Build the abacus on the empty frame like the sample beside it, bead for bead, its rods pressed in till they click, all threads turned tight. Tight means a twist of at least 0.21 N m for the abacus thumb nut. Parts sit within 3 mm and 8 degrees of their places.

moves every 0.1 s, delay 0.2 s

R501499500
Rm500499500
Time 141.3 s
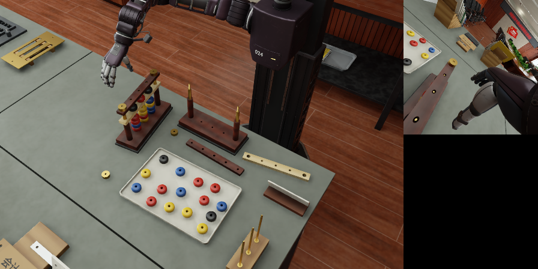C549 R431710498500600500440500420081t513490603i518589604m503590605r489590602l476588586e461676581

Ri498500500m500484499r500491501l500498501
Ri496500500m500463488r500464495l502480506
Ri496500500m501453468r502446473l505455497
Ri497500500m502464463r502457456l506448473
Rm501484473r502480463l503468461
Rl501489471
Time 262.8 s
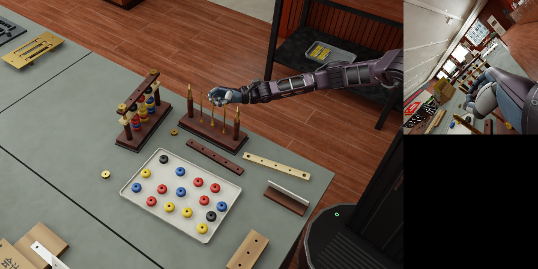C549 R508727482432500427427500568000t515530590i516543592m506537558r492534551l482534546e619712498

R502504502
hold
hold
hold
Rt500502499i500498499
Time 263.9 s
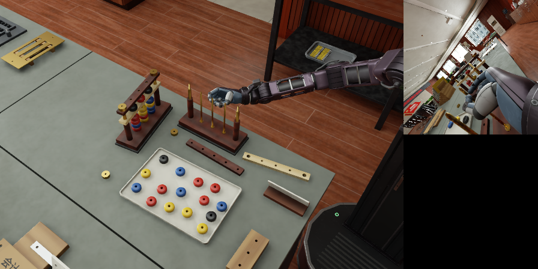C549 R508728484432500427427500568002t515527590i515546592m506537558r492534551l482534546e619711498

Rm500500503r500499502
R504498502m500500503r499500502
R510494509l500500501
R512488511r500500501
R507480507r500500501
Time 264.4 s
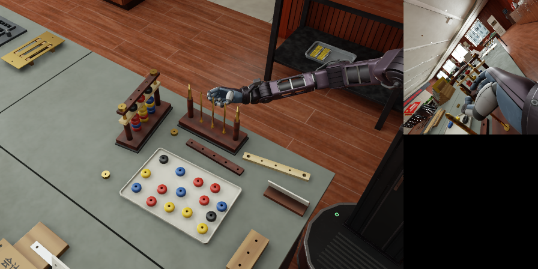C549 R510728485432500427427500568008t515525590i515554591m506536562r491534555l482533549e620710500

R502471501
R500462498
R500461498
R500467498
R500478498
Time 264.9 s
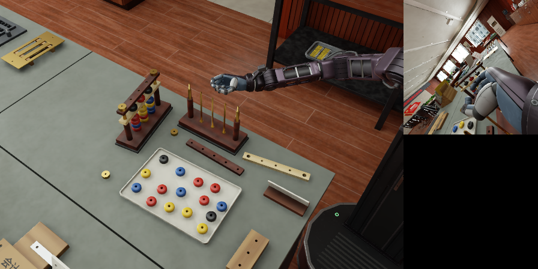C549 R512714487432500427427500568008t515525590i515554591m506537562r492534555l482533550e624706504

R500489499
hold
hold
hold
hold
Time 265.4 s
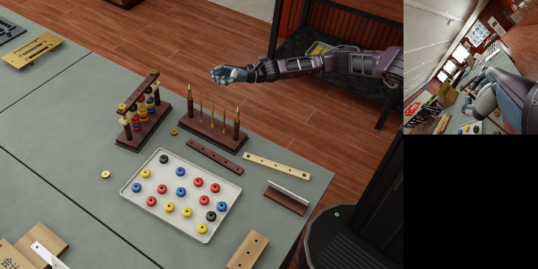C549 R512706488432500427427500568008t515525590i515554591m506537562r492534555l482533550e625703507

hold
B500499497
B498496486
B496491471
B494485455
B492481443
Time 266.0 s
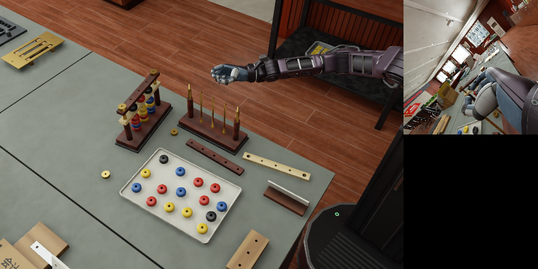C549 R512706490431500428428500569008t515525590i515554591m506537562r492534555l482533550e626703508

B490479435
B489478431
B490479431
B491480436
R500499497 B492483445
